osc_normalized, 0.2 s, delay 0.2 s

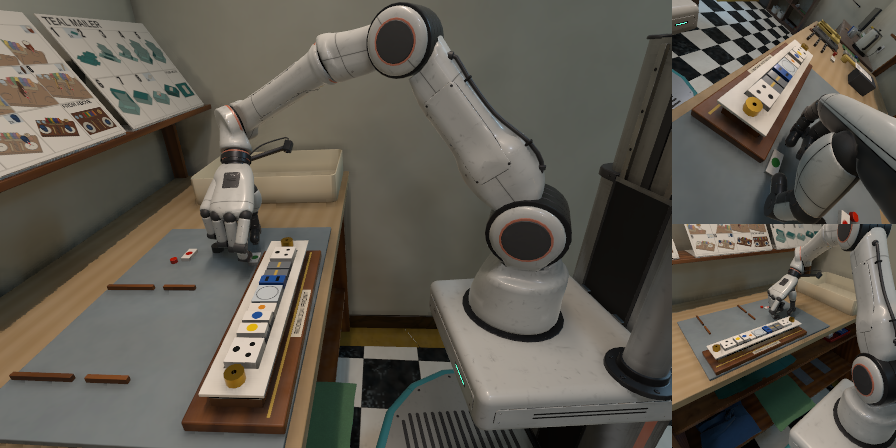R 571 -162 32, 0 0 -100, 3 100 0, 28, tips 23 32 155, 24 101 156, 9 62 105, -14 57 93, -30 56 85. Base. Camera 371 519 429, 1 -90 -45, -100 2 -6

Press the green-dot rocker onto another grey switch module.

[-0.015, -0.003, -0.068, 0.000, 0.000, 0.000, 0.59, 0.000, 0.000, 0.000, 0.000, 0.000, 0.000, 0.000, 0.000, 0.000, 0.000, 0.000, 0.000, 0.000, 0.000, 0.000, 0.000, 0.000, 0.000]
